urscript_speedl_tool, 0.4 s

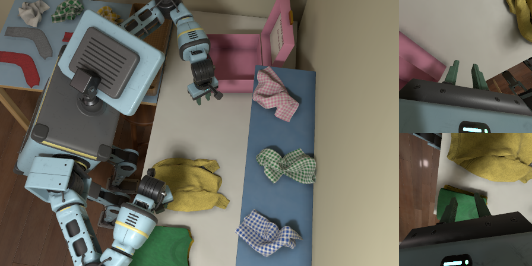R -158 1459 420, 0 100 0, 92 0 39, 40. L 3 1453 860, 1 100 1, -86 2 -51, 31. Base. Camera 2399, -1 90 44, 100 1 0

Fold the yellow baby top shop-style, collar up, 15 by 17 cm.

speedl(in_tool([0.006, 0.009, 0.006, 0.00, 0.00, -0.32]), a=5) # right
rq_move(162) # right
speedl(in_tool([0.035, 0.100, 0.004, 0.01, 0.01, 0.65]), a=5) # left
rq_move(184) # left
set_base([0.000, 0.000, 0.000])
